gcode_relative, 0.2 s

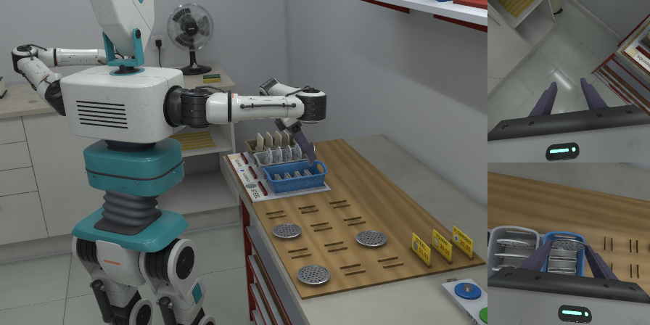R 473 -400 947, 20 -41 -89, -82 -57 8, 84. L 489 290 1040, 42 0 -91, 0 -100 0, 60. Base. Camera -1221 -1027 1665, 82 43 -38, 44 -90 -7

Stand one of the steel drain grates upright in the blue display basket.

T1 G91 G1 X2.0 Y1.8 Z-20.6 A-4.9 B0.1 C3.4 S71.7
